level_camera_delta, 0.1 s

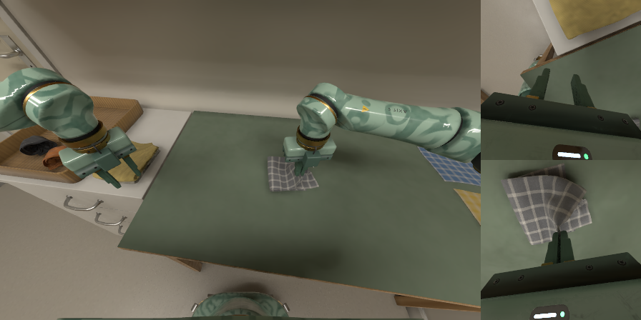R 174 383 277, 7 100 0, 100 -7 1, 2. L -292 343 230, 1 100 -1, 69 0 72, 40. Base. Head 0 50. Camera 1253, 0 77 64, 100 0 0

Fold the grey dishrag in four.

R487492499500499496498 L500500500 B500500500
